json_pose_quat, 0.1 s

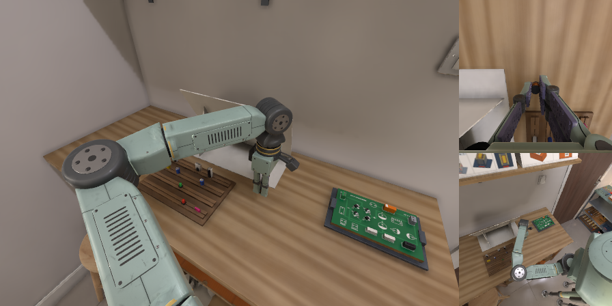R 663 -95 72, 0 0 -100, -86 50 -1, 14. Base. Camera 242 1 540, 78 1 -62, 1 -100 0
{"arm": {"position": [0.663, -0.095, 0.072], "rotation": [0.001, -0.498, 0.867, -0.003], "gripper": 0.014}, "base": [0.000, 0.000, 0.000]}

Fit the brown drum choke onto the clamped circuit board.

{"arm": {"position": [0.643, -0.149, 0.072], "gripper": 0.000}}
